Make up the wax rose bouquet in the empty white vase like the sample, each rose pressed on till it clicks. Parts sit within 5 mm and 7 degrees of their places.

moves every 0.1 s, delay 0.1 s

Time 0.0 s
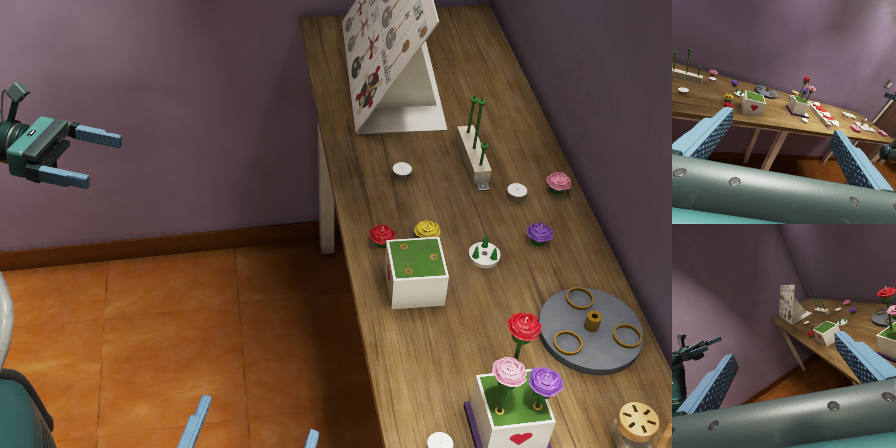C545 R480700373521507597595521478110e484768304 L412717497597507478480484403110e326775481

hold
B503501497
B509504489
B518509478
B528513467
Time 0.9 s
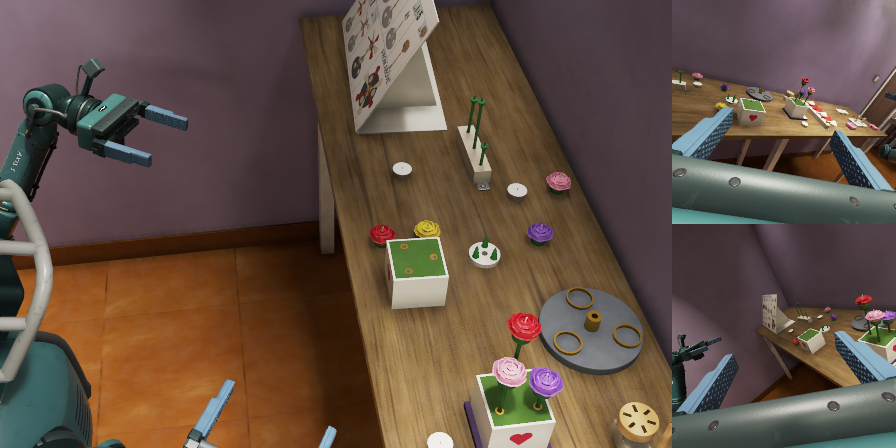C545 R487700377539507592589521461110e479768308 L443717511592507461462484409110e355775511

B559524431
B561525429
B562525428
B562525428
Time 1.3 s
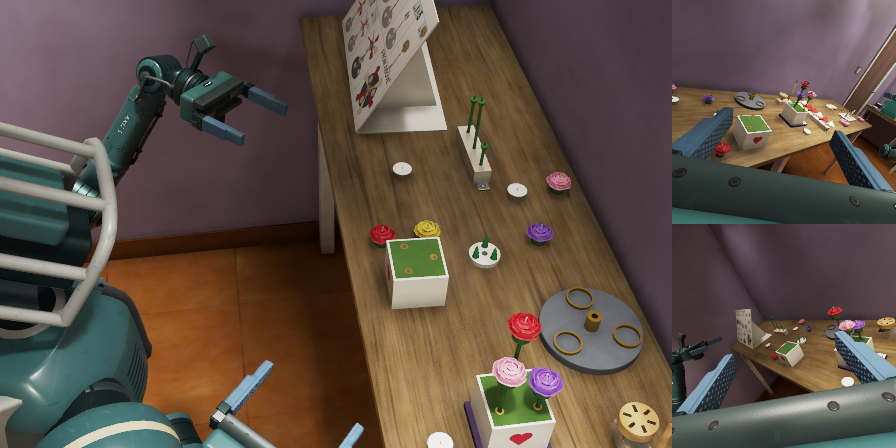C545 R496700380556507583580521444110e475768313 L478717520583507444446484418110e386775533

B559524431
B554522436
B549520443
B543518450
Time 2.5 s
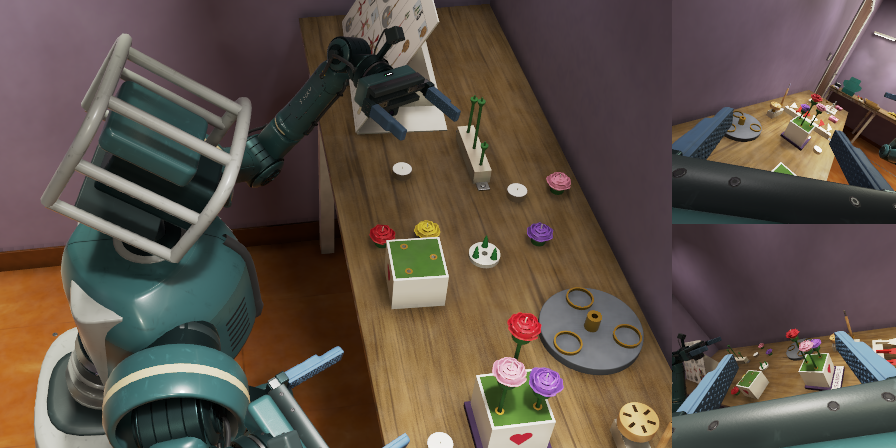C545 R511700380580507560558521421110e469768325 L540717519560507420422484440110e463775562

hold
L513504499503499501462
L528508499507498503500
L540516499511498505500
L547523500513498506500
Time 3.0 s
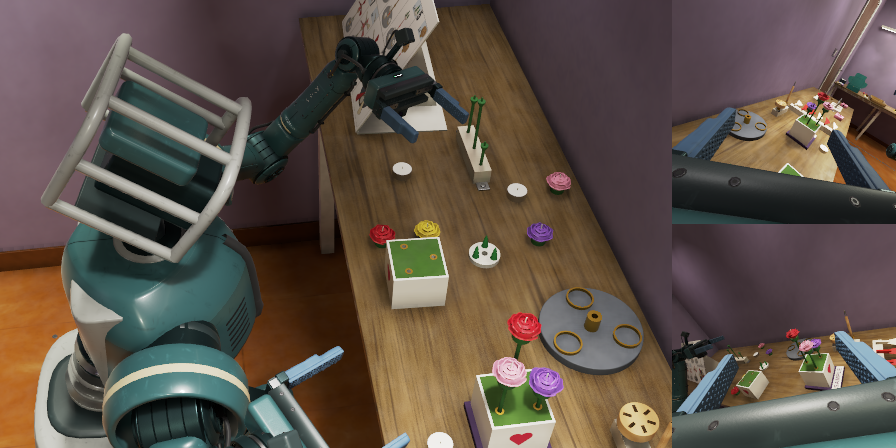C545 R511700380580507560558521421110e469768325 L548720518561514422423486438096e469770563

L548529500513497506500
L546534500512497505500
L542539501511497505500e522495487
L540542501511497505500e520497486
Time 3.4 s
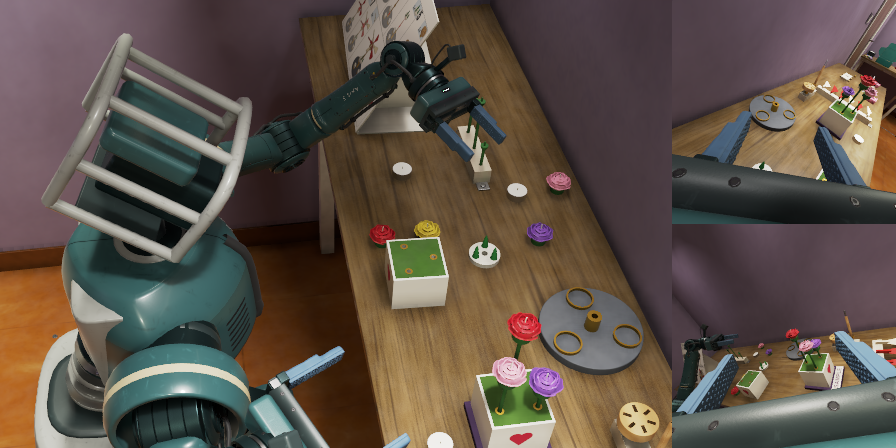C545 R511700380580507560558521421110e469768325 L566731518561531427426491434072e477765561

L537545501511498505500e518498487
L534547501510498505500
L531547501509498505500
L528546502509498504500
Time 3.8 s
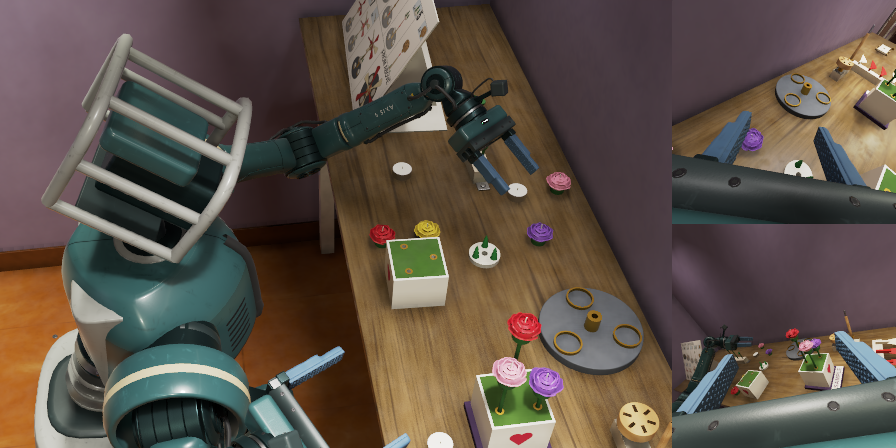C545 R511700380580507560558521421110e469768325 L582750519560547436428496430072e485764555

L521538502507499503500
L514526501505499502500
L507513500
L502505500
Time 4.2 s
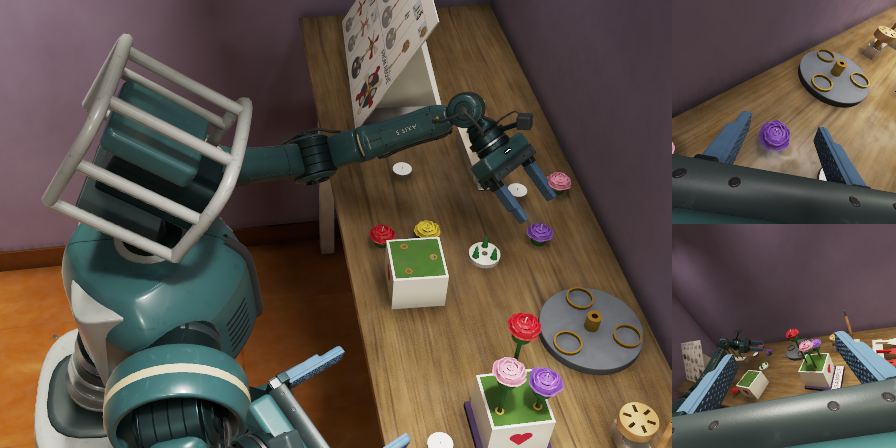C545 R511700380580507560558521421110e469768325 L592766520559556442430500429072e490764551

hold
hold
L503507498
L506515496500499501500
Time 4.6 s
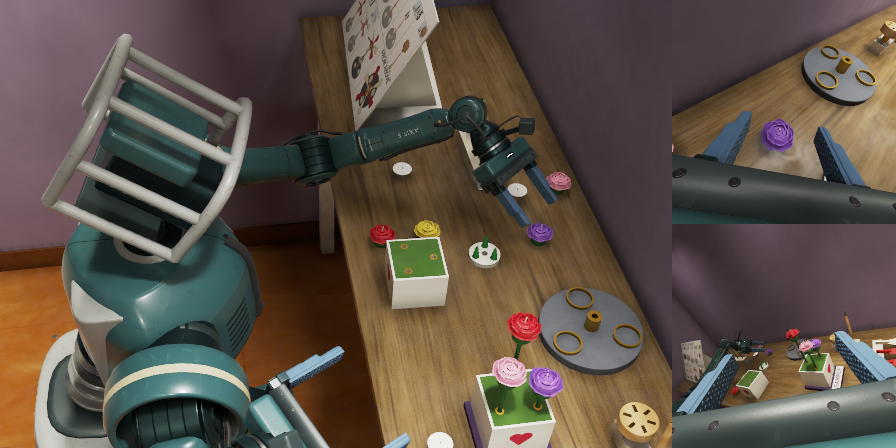C545 R511700380580507560558521421110e469768325 L593768520559557443430501429072e490764550

L506521495
L505522495500499500460
L504520497500500500460
L503515497500500500461
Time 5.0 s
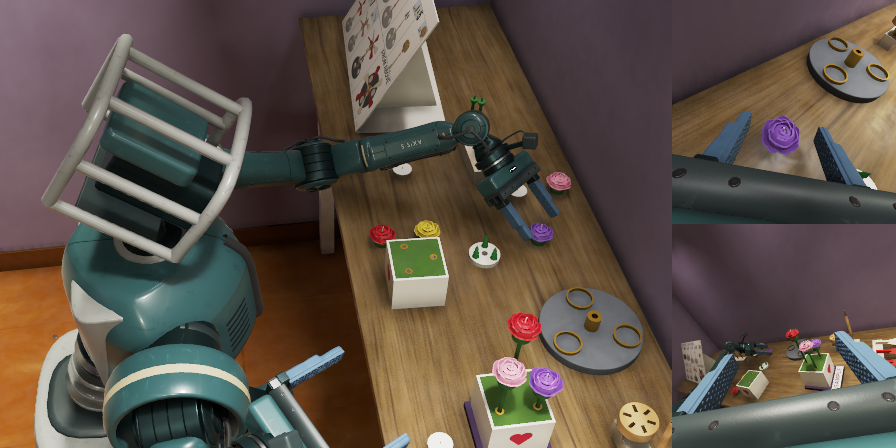C545 R511700380580507560558521421110e469768325 L595776518559557443431500428069e491766548

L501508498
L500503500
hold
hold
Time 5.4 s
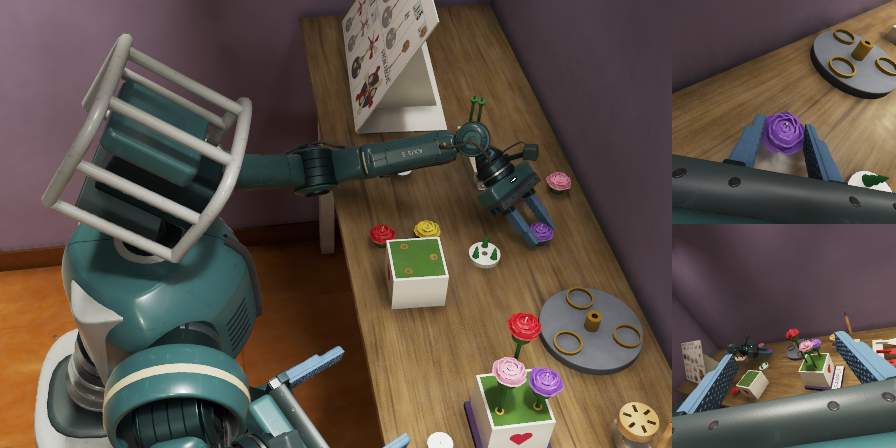C545 R511700380580507560558521421110e469768325 L596780517559557443431500428041e491768547

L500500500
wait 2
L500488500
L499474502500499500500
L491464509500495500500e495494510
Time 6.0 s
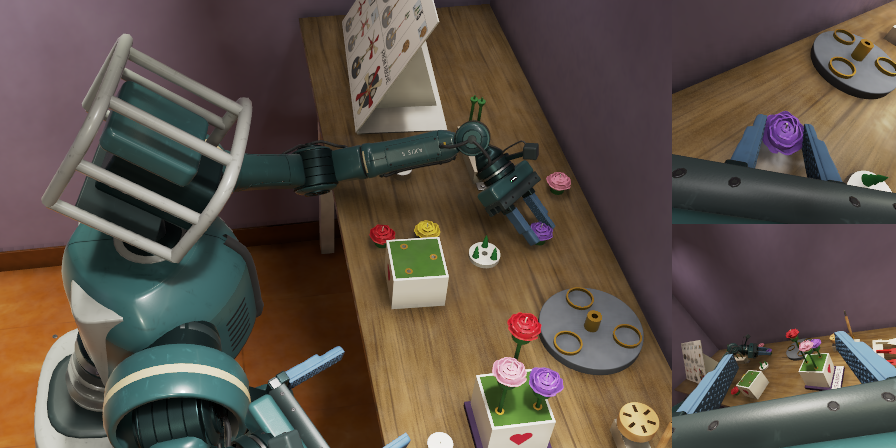C545 R511700380580507560558521421110e469768325 L596776517559557443431500428040e491766548

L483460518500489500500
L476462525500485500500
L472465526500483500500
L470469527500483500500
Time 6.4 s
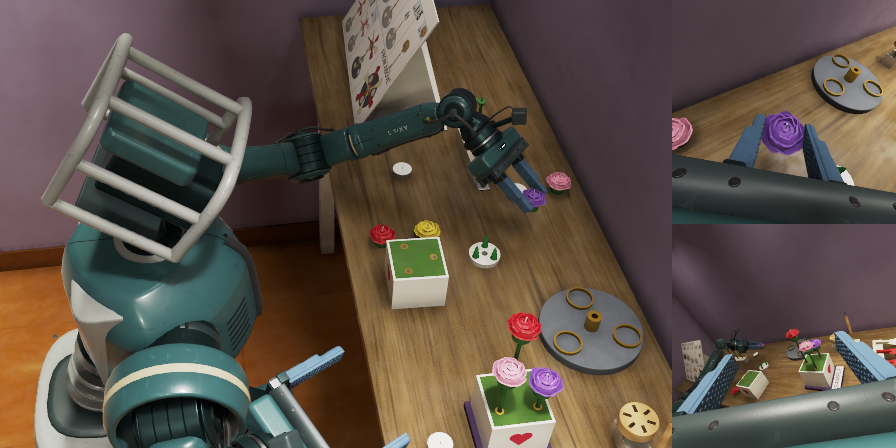C545 R511700380580507560558521421110e469768325 L589762524567557453442500418041e486765555

L469472527500483500500
L468477528499482500500
L468482527499482500500e474497517
L469488527500482501500
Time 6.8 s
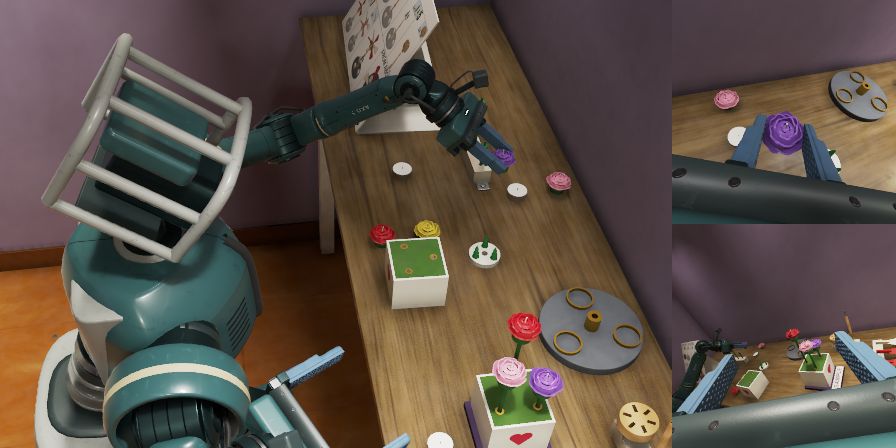C545 R511700380580507560558521421110e469768325 L575749536577557472466500406039e473762565

L470494527500482501500
L473502526500482500500
L477509526500482500500
L484515525500482500500
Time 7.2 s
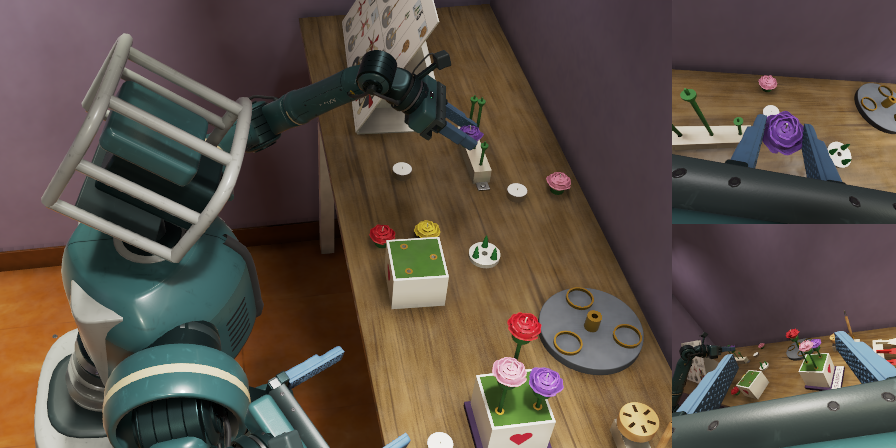C545 R511700380580507560558521421110e469768325 L562747548582557494493500400039e461761572

L491520523500483501500
L497519517500486501500
L500514511500491500500
L501508505500496500500
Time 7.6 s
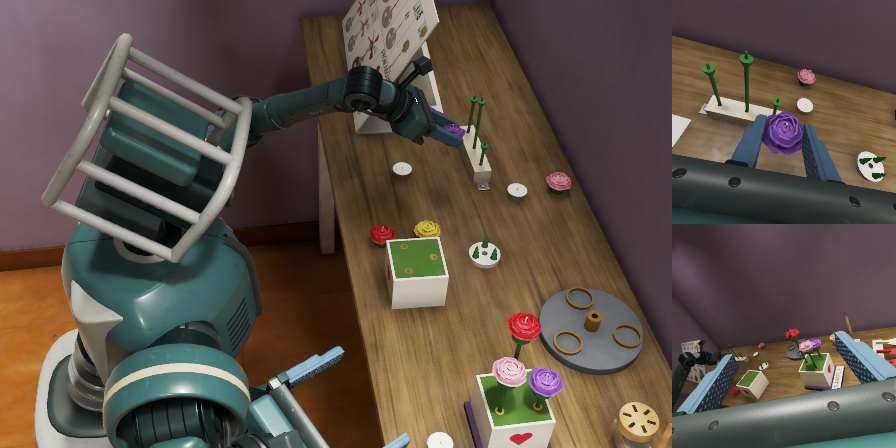C545 R511700380580507560558521421110e469768325 L557754557581557514518500402039e454762573

L500503502
hold
L500500500500500500500
L502500500
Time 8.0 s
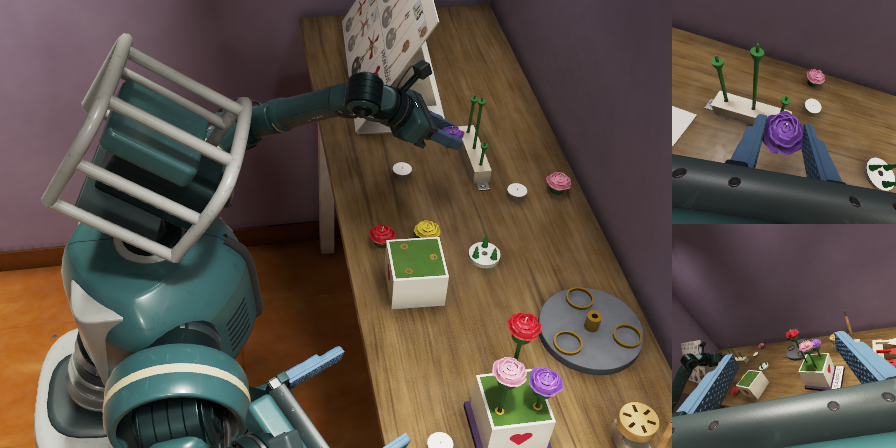C545 R511700380580507560558521421110e469768325 L558756559580557517521500402039e453763573

L510500502
L519500504
L529499505500499499500
L534499506
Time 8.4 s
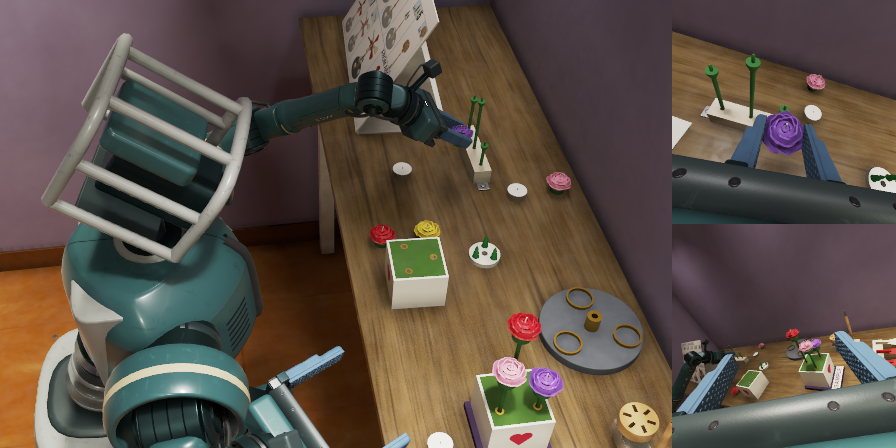C545 R511700380580507560558521421110e469768325 L563756560580557517521500402039e457764572

L528501506
L519502504
L509501502
L503500501
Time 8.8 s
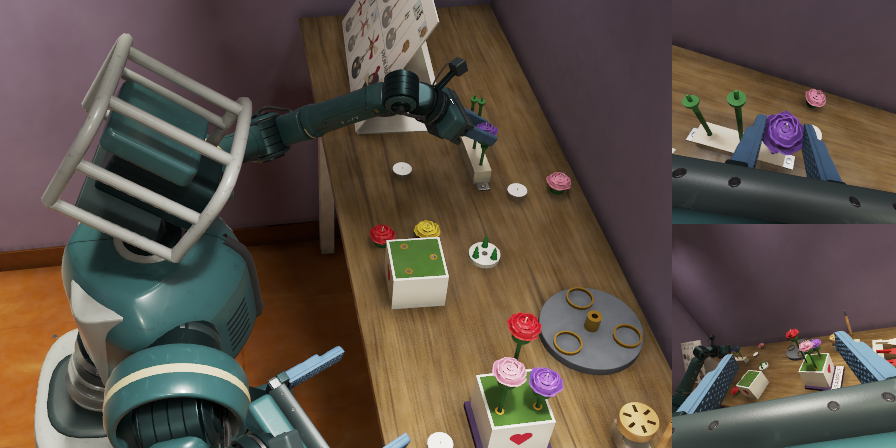C545 R511700380580507560558521421110e469768325 L574756562580557518522500402040e468765567

hold
hold
L499501500
L499503500
L500505500
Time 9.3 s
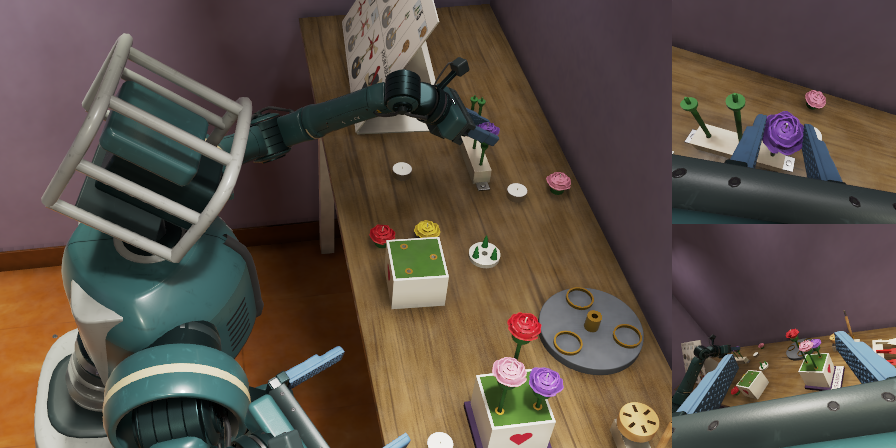C545 R511700380580507560558521421110e469768325 L574757562580557518522499402040e468765567

L500506500
L499507500
L498507500
L499507500
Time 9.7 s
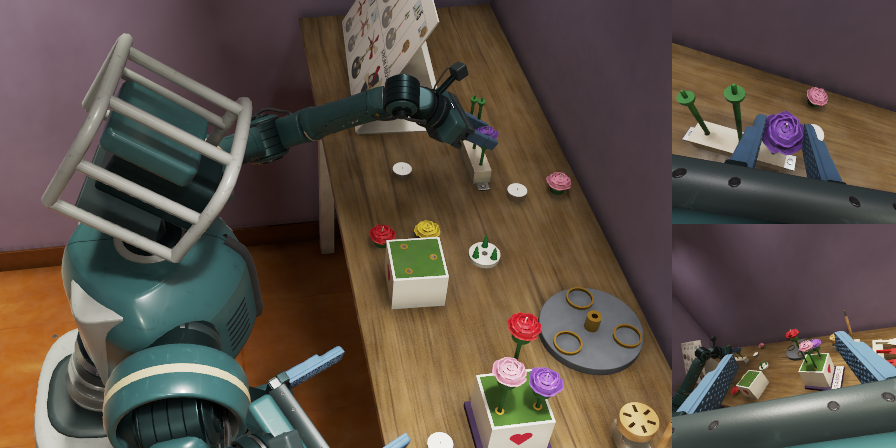C545 R511700380580507560558521421110e469768325 L574759562580557518522499402040e467766567

L500510500
L500513500
L500516500
L501516500
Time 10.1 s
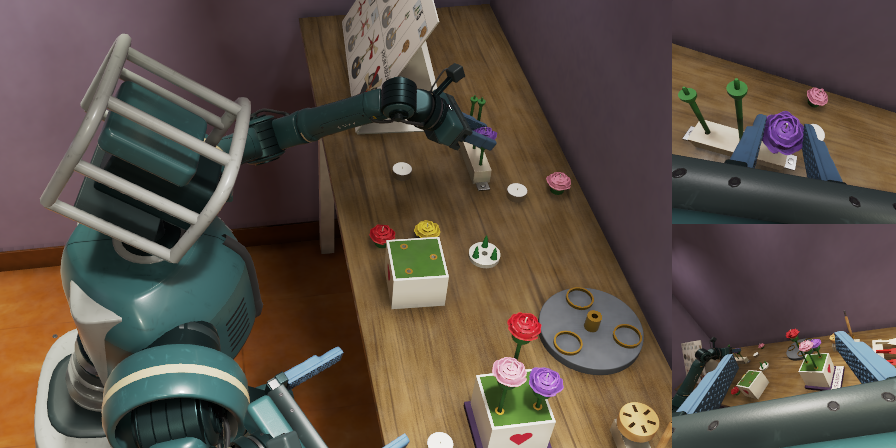C545 R511700380580507560558521421110e469768325 L574759562582554518522499402040e465767568

L501515500499500504500
hold
hold
L501504500
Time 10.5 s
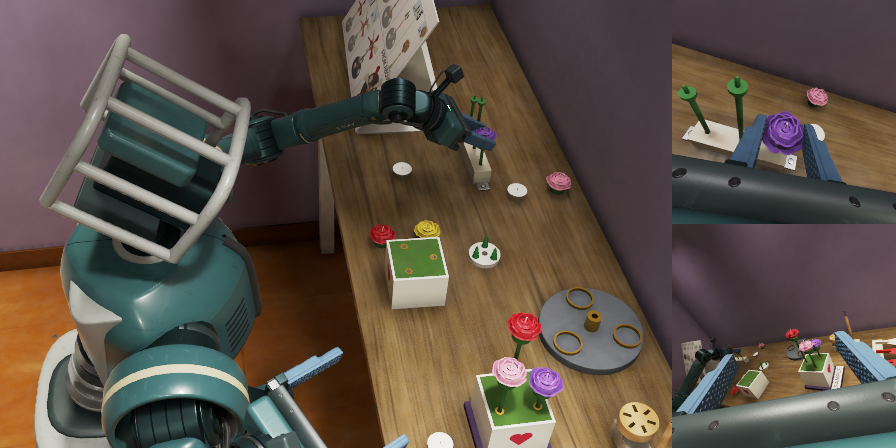C545 R510700380580507560558521421110e469769325 L574759562582554518522499403040e465767568

L501491500
L502476500
L499463498500502500500
L492461488500507500500
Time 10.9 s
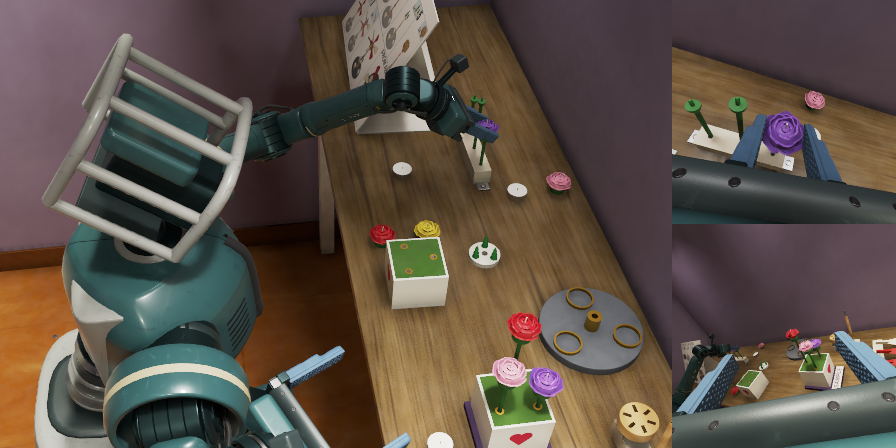C545 R511700380580507560558521421110e469768325 L574751562580557517521499402040e470762568

L485462477500513500500
L480464468500517500500
L478468464500519500500
L476474462500519500500e502495501
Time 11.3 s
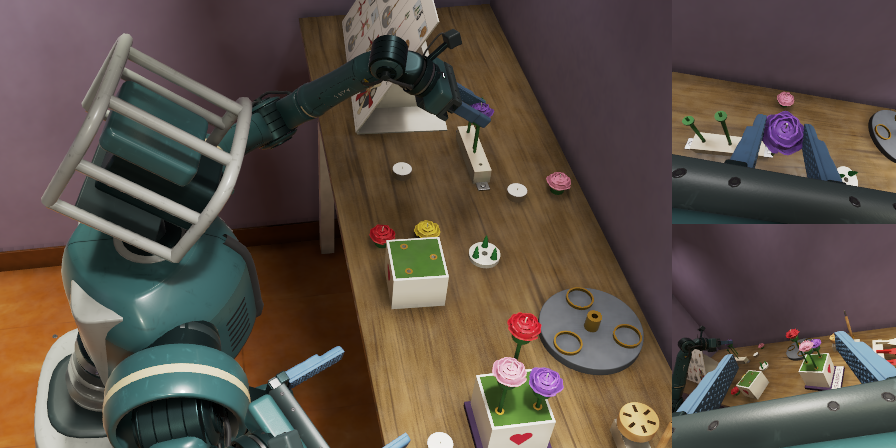C545 R511700380580507560558521421110e469768325 L567737551582557501502500400040e470757570

L475479460500519500500
L474485456500520500500
L472490454499520500500
L471496452499519500500
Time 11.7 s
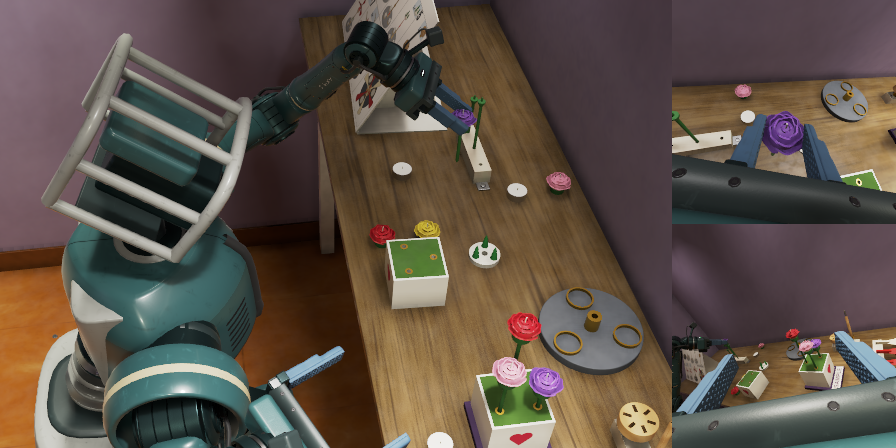C545 R511700380580507560558521421110e469768325 L555729533579557478473500404040e471755570

L470502451500518500500
L471508450500518500500
L472512451499518501500
L472515452499518501500e505515490
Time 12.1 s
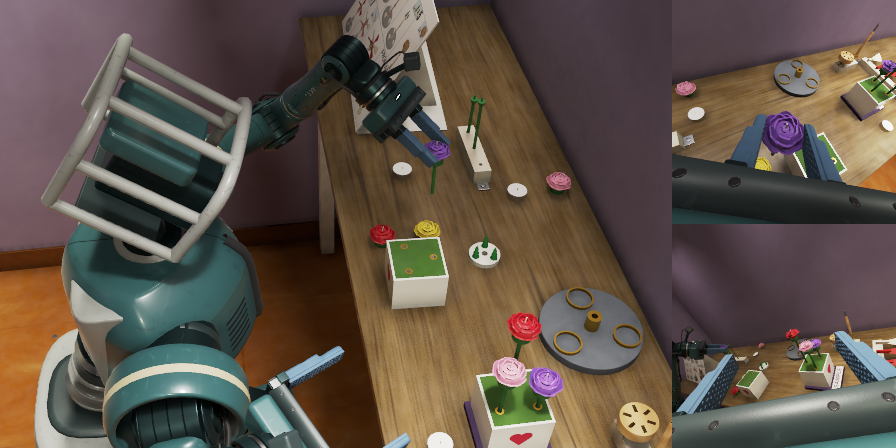C545 R511700380580507560558521421110e469768325 L541731509569557455445500416040e472759568

L474517455500518500500
L480515465500514500500
L487511476500510500500
L493505487
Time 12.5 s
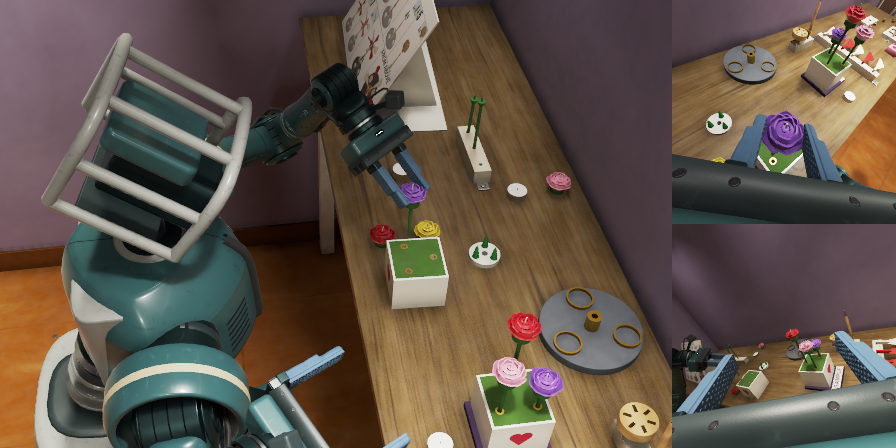C545 R511700380580507560558521421110e469768325 L532737494558557442429500430040e473764565

L498502496
hold
hold
hold
L501492494
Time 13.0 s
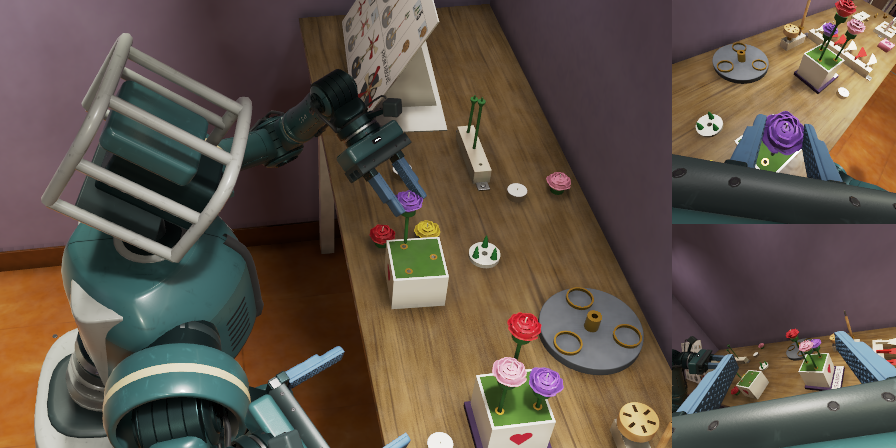C545 R511700380580507560558521421110e469768325 L531738493557557441428500431040e473765564

L502487486500501500500
L503497477
L504511473
L503516481
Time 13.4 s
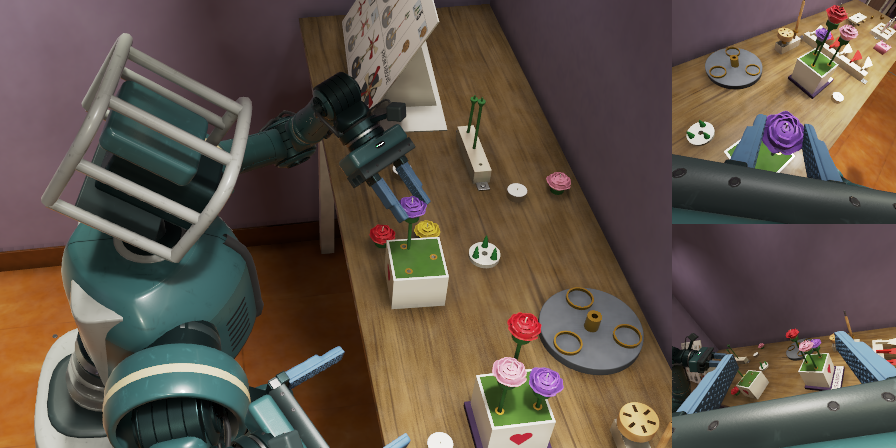C545 R511700380580507560558521421110e469768325 L532736485556557441427500431040e479762561

L501515491
L500509498
hold
L500500500500501500500
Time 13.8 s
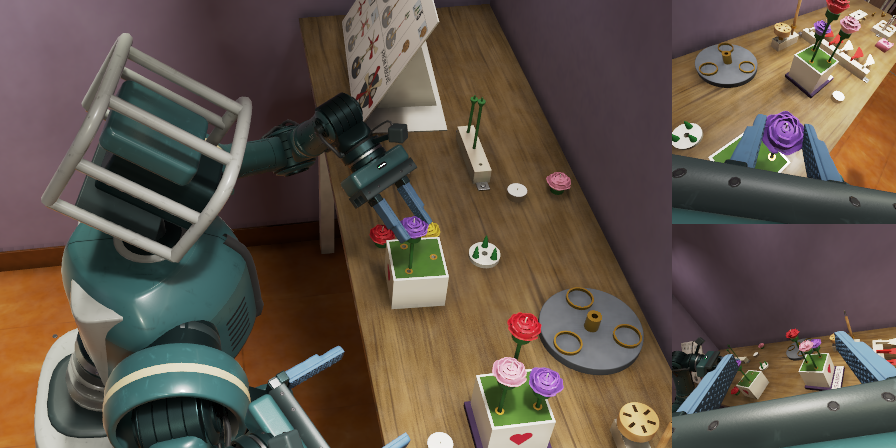C545 R511700380580507560558521421110e469768325 L533741482556557440427500431040e480766559

hold
hold
L500502501
L500505501500499501500
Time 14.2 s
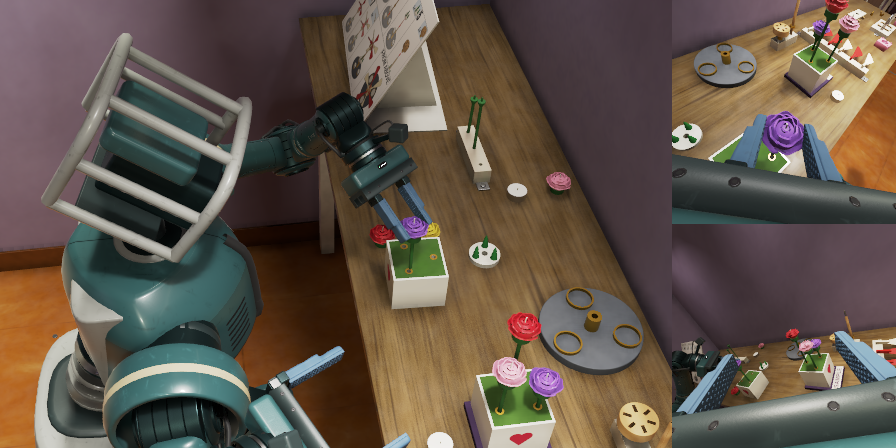C545 R511700380580507560558521421110e469768325 L533741482556557440427500432040e479766559

L500507501
L499508500
L499507500
L500506500
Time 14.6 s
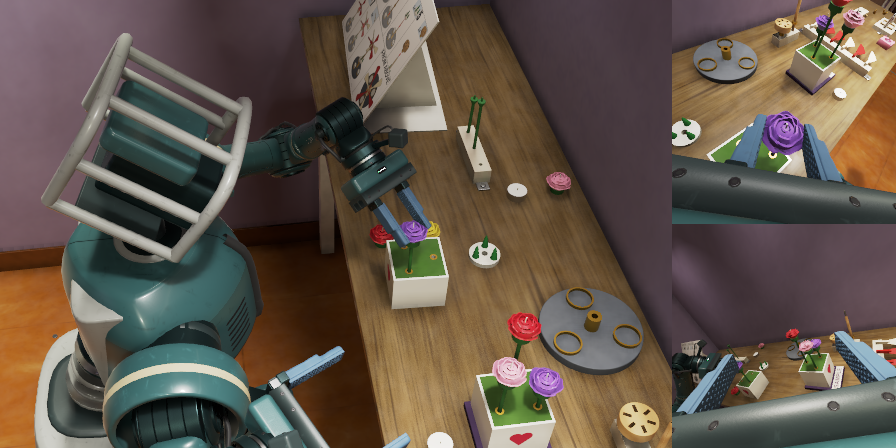C545 R511700380580507560558521421110e469768325 L533744482556558440427499431040e478767560

L500504500
hold
L500500500
hold
L501501500
L501505500500500499500
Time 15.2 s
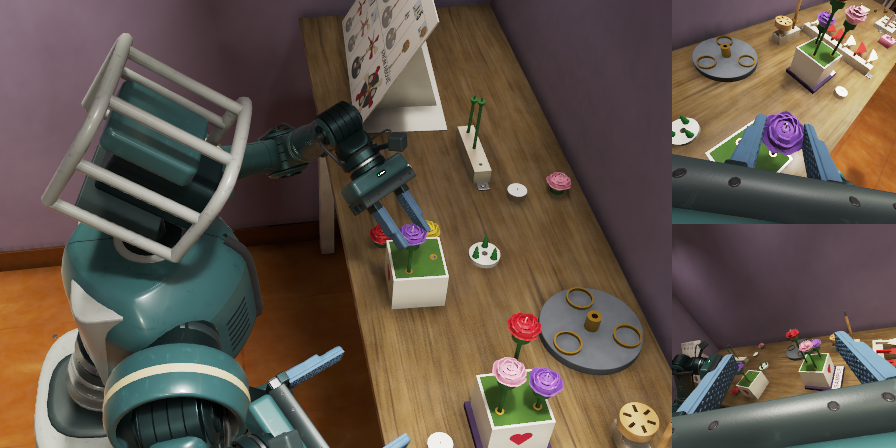C545 R511700380580507560558521421110e469768325 L533746482556558440427499431040e476768560

L501509501
L501512501
L501512501
L501510501
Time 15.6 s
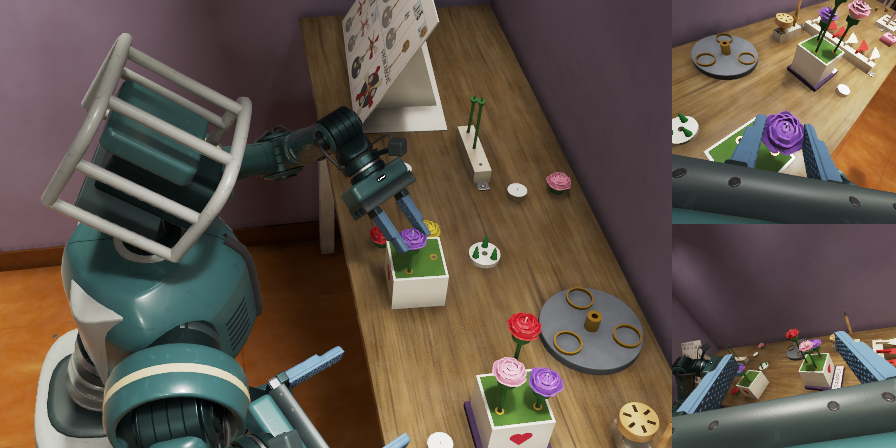C545 R511700380580507560558521421110e469768325 L533749482556557440427499431040e474770560

L501506501
L501503500
L501501500501500499510
L501501501501500499504
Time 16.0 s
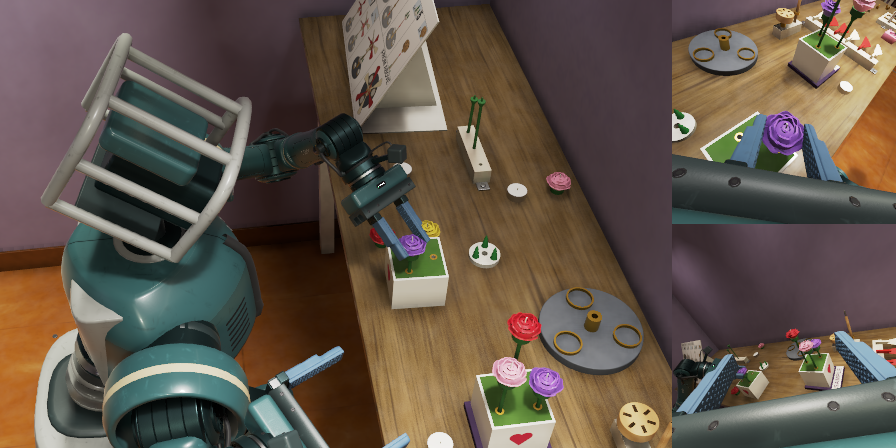C545 R511700380580507560558521421110e469768325 L533752482556557440427499432040e472772560

L501501500500500500500
L500500500
L500500500500500500518
hold
